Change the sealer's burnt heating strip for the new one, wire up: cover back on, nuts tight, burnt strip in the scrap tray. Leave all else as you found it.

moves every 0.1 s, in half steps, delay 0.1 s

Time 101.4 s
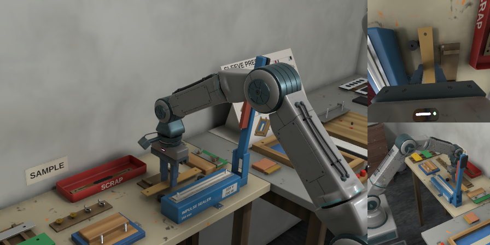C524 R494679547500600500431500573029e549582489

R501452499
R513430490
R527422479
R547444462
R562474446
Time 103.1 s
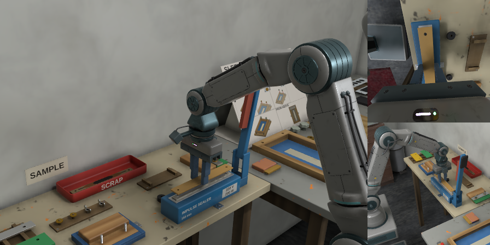C524 R515666529500600500431500573029e566564470

R500514500
R500516500
R500518500
R500512500
hold
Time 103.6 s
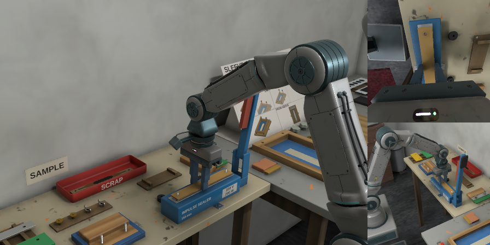C524 R515670528500600500431500573029e565565472

hold
R500502500500500500511
hold
hold
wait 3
R500482500500488500500
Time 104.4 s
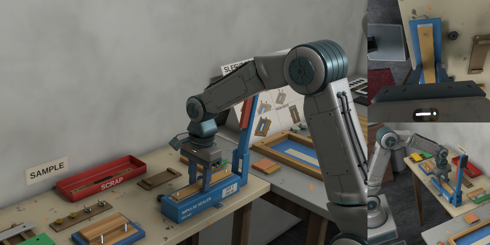C524 R515670528500600500431500573040e565565472

R499466501500472500500
R490466501500444500500
R476476502501418499500
R460488503501406499500e497512523
R449496503500404500500
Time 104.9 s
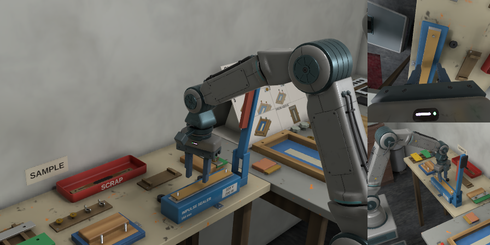C524 R512663529500600500405500532040e566565473

R443500506500406500500
R442500504500404500500
R442500504500404500500
R443504506501404499500
R451518504501404499500
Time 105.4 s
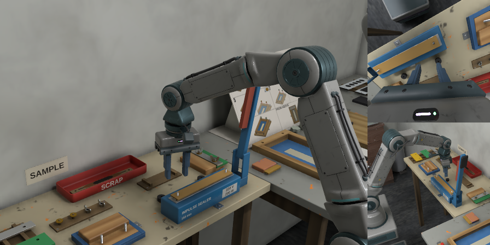C524 R496663530500600500416500446040e561572482

R462532502500404500500
R480542503500406500500
R493546501500410500500
R500546500500438500500e503520531
R500540500500468500500
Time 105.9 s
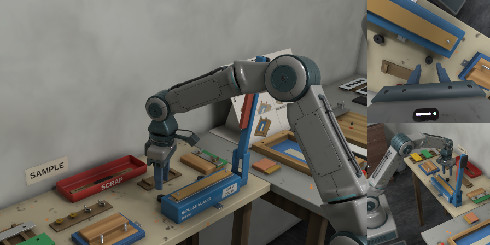C524 R489672531500600500479500402040e559577489

R500524500
hold
R500500500500500500500
hold
R500502500500504500500
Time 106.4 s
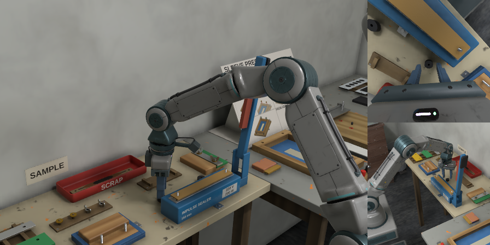C524 R489677531500600500494500400040e559580492

R500510500500522500500
R500518500500538500500
R500526500500532500500
R501528499500516500500
R501518501
